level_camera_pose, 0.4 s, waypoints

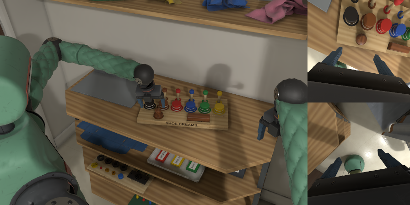R 355 693 645, 0 100 0, 55 0 -84, 110. L -49 839 1077, 12 97 23, 98 -8 -19, 95. Camera 1773, -3 61 79, 100 5 0
R589673411500600500555500416110 L488710519512597523598492481095

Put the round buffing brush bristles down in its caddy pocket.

L486706515519592533597487480095
